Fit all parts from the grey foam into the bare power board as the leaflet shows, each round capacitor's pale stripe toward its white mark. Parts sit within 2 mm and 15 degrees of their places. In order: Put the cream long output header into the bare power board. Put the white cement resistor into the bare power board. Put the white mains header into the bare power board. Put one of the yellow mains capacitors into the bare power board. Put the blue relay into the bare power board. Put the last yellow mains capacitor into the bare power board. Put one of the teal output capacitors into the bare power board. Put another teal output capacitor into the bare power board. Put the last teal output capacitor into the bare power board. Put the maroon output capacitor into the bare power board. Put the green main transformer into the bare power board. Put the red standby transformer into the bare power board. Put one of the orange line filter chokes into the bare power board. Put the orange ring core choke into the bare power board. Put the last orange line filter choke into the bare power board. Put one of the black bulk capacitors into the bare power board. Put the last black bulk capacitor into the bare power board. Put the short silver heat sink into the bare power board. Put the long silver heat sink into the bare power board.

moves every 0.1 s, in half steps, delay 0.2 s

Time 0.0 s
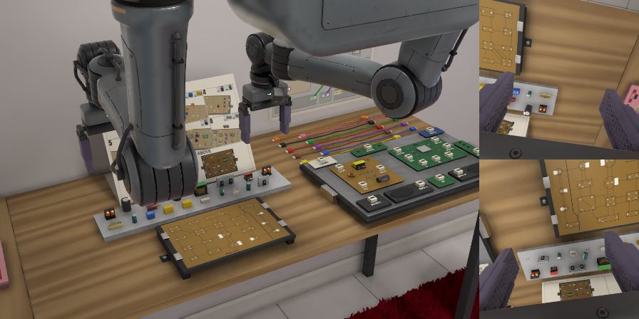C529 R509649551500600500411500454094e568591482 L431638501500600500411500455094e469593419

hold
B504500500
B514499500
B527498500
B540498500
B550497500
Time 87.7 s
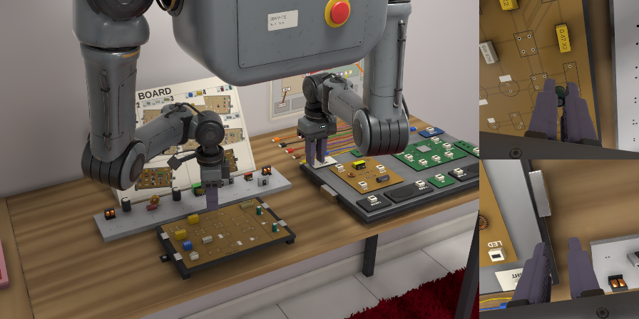C529 R544688589500600500411500454022e565622503 L480695544500600501511499599011e438620477

L590500494500596500500
L594502494498590500500
L592504494498578500500
L568514496500550498500
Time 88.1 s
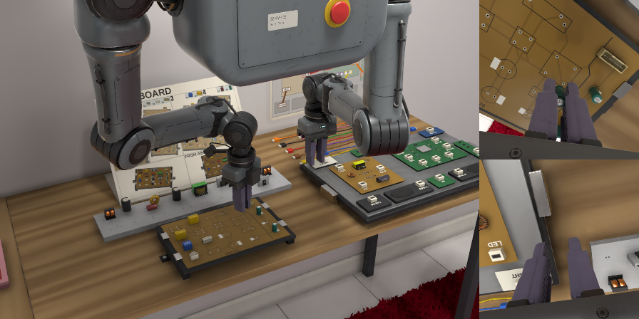C529 R544688589500600500411500454022e565622503 L500695543500600500575500566011e442616492

L536522498500524498500
L512516499
L504504502502502500500
hold
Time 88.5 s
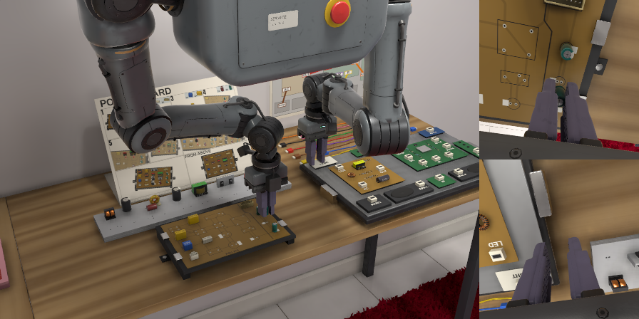C529 R544688589500600500411500454022e565622503 L509699542500600500589500545011e447614498

hold
L498508498
L498516498500502500500
L498516498
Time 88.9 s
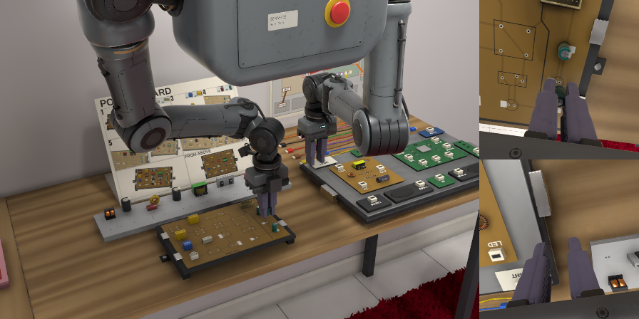C529 R544688589500600500411500454022e565622503 L510699542500600500589500545011e447614499

L500512500
L502508500
L502506500
L500504500
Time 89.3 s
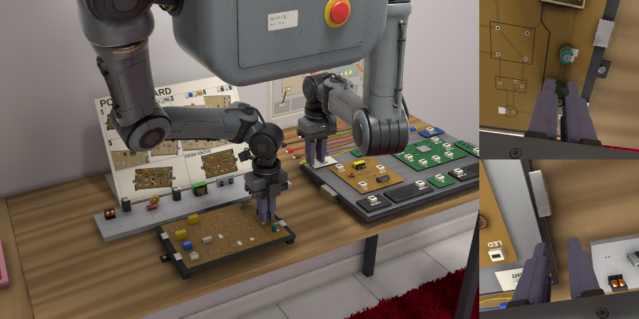C529 R544688589500600500411500454022e565622503 L509702542500600500590500544011e447613499

hold
L498502500
hold
L500502500
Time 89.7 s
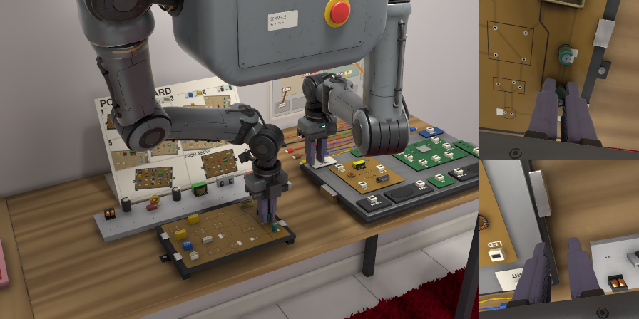C529 R544688589500600500411500454022e565622503 L509703542500600500590500544011e447613499

L502500500
hold
L500500498
L500502500
L500504502
L500504502
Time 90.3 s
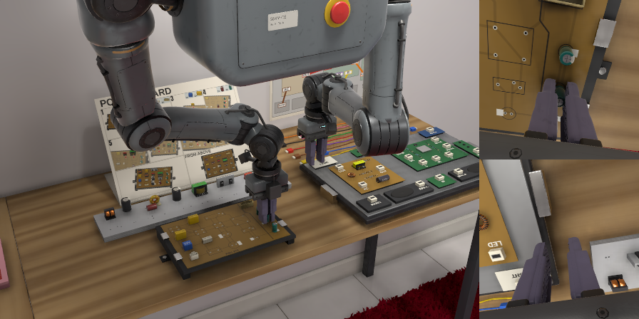C529 R544688589500600500411500454022e565622503 L509703542500600500590500544011e447613499

L500504500
hold
hold
hold
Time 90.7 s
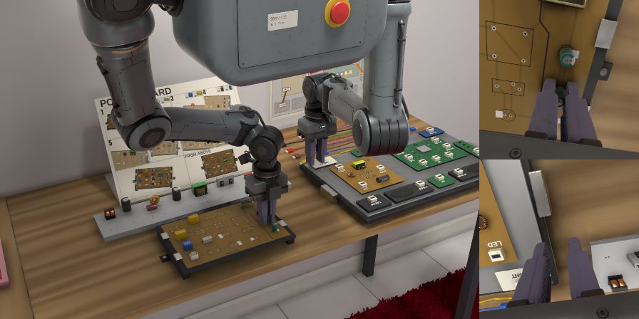C529 R544688589500600500411500454022e565622503 L509704542500600500590500544011e447613499

L500500500500500500512
hold
hold
hold
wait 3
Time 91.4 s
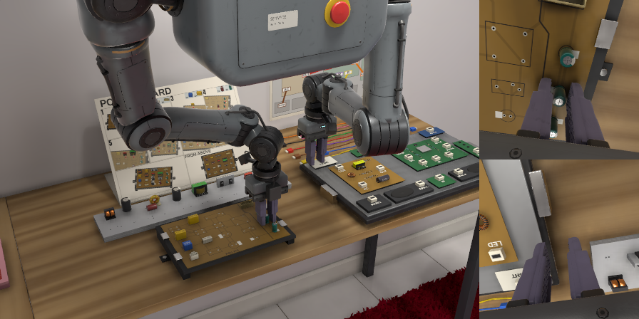C529 R544688589500600500411500454022e565622503 L509704542500600500590500544023e447613499

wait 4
L500496500
L500488500
L500478500
L498458500498498500505
L494436501
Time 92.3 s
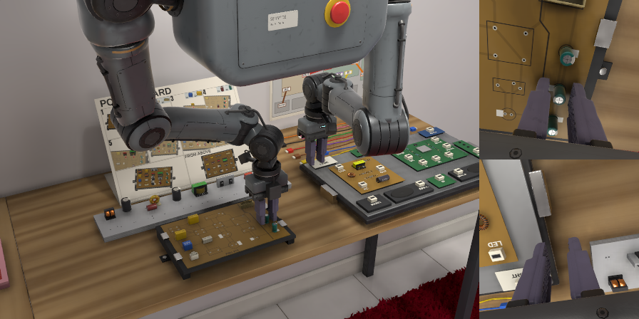C529 R544688589500600500411500454022e565622503 L509703542500600500590500544023e447613499

L475432507500490500500
L443446514500474500500
L422468519500462500500
L415488517500458500500e441488511
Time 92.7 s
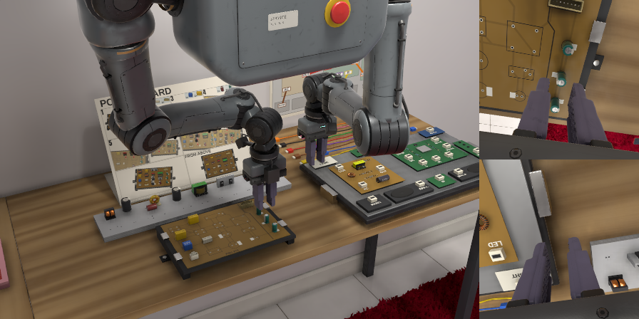C529 R545688589500600500411500454022e564622503 L505689543501600500587499550028e445615495

L415498517498454502500e422474527
R500500502 L408500522498448502500e422470521
L406500520498442500500e421468513
L402502521500436500500e420466509
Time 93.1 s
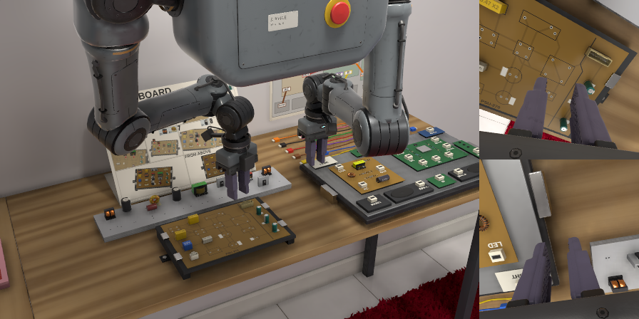C529 R544688589500600500411500454022e565622503 L487687547500600500565500576028e431611498

L402500523500436500500e424462506
L404500521500436500500e430462504
L404500523500436500500e445474492
L404500521500438500500
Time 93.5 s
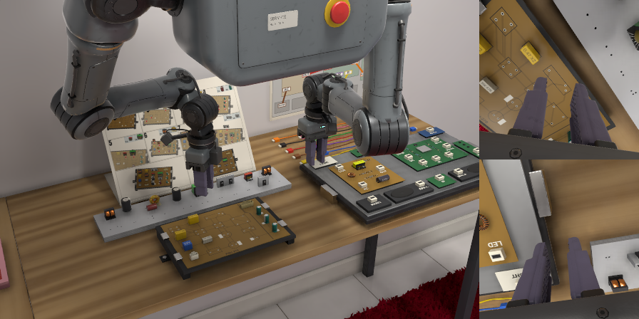C529 R544688589500600500411500454022e565622503 L468687552500600500528500596028e418605499

L404498521500442500500
L404500521500448500500
L408506520500456500500
L427532516500468500500
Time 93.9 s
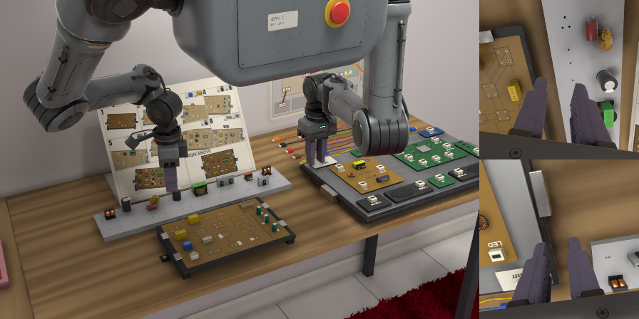C529 R544688589500600500411500454022e564622503 L447687557500600500481500598028e408601496

L451554511500478500500
L476552505500488500500
L494538501
L500520500
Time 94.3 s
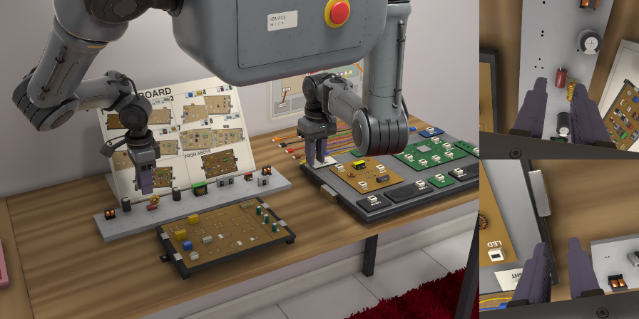C529 R544688589500600500411500454022e565622503 L430693560500600500456500590028e405600495

hold
hold
L500518500
L502538500502502500500
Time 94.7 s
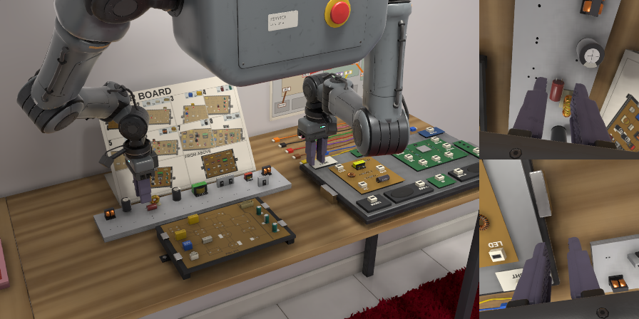C529 R545688589500600500411500454022e565622503 L429698561500600500454500589028e406601495

L504540500
L500532500
L500522502
L502516500
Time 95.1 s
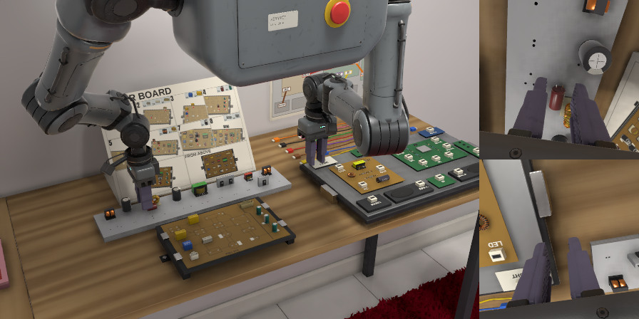C529 R545688589500600500411500454022e565622503 L430704561500600501455500589028e408602496

hold
hold
L498500500500500500472
hold
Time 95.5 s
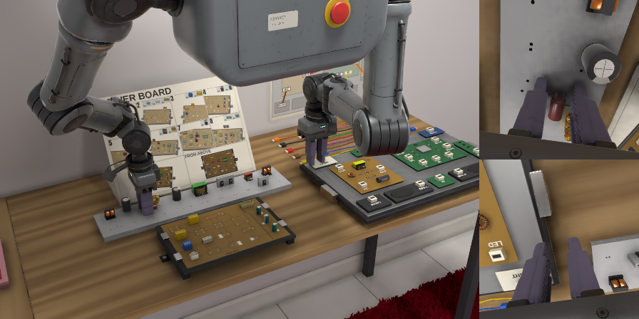C529 R545688589500600500411500454022e565622503 L430708561500600501455499589028e410603496

hold
hold
hold
hold
